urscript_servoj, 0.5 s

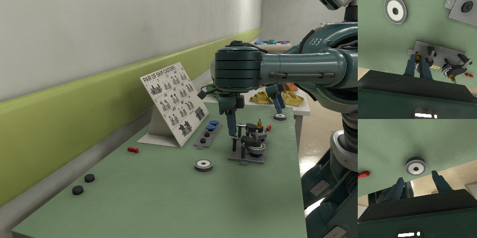R joints 81 91 -103 137 -86 89 -125, 192 -323 902, -39 7 -92, -17 -99 0, 73. L joints 97 42 -101 122 99 -84 78, 341 137 957, -13 0 -99, 1 -100 -1, 13. Torso joints 404. Base. Camera 213 946 1290, 34 -88 -34, -94 -35 -4
servoj([1.4200, 1.5831, -1.7891, 2.3887, -1.5050, 1.5450, -2.1765]) # right
rq_move(86) # right
servoj([1.6888, 0.7407, -1.7607, 2.1241, 1.7192, -1.4632, 1.3672]) # left
rq_move(225) # left
set_torso([0.404])
set_base([0.000, 0.000, 0.0000])

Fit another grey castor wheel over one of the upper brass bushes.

servoj([1.4213, 1.5835, -1.7879, 2.3888, -1.5038, 1.5458, -2.1765]) # right
servoj([1.7376, 0.6666, -1.7125, 2.3377, 1.7793, -1.4436, 1.6500]) # left
rq_move(255) # left
